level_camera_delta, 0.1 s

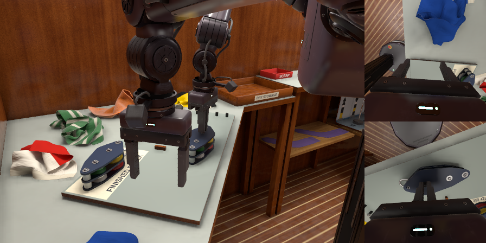R 65 333 784, 0 100 0, -49 0 -87, 7. L -43 269 420, 0 100 0, -96 0 28, 79. Base. Camera 416, 0 37 93, 100 0 0

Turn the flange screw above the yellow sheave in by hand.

R500500499500536500493 L500500500 B500500500
